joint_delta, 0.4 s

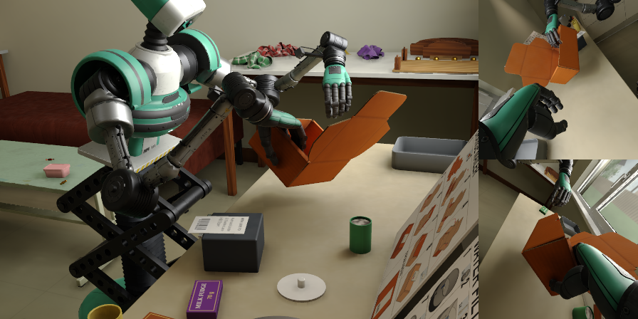R joints 50 36 -7 110 80 -98 -29, 518 -185 901, 5 13 -99, 38 91 14, 21, tips 15 29 124, 21 65 126, 4 65 125, -12 66 122, -27 68 109. L joints 58 44 -17 101 90 -92 -36, 536 192 902, 4 -13 -99, -29 95 -14, 22, tips 15 -28 124, 21 -66 125, 4 -66 125, -13 -66 121, -28 -68 109. Torso joints 138. Base. Camera 911 -1264 1311, -39 85 -34, 92 40 -6

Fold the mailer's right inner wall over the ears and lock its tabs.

R496501503503501501500485t500505499i500499500m500499500r500500500l500500500 L497501501502501500500501t500500500i500500500m500500500l500500500 B500500500
